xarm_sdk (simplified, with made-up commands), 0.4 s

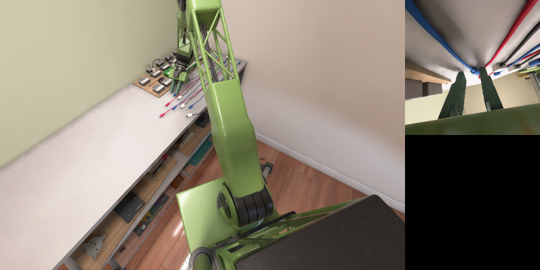R 769 91 10, -56 52 -65, -68 -73 1, 27. Base. Head -20 55. Camera 7 171 632, 53 -19 -82, -34 -94 0
arm.set_servo_cartesian([769.2, 91.2, 9.8, 179.5, 49.8, -43.5])
arm.set_gripper_position(221)
base.move(0.0, 0.0, 0.0)
head.move(-19.7, 55.4)

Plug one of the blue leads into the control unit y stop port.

arm.set_servo_cartesian([769.6, 91.0, 6.9, 179.6, 49.8, -43.5])
arm.set_gripper_position(0)
head.move(-19.6, 55.4)
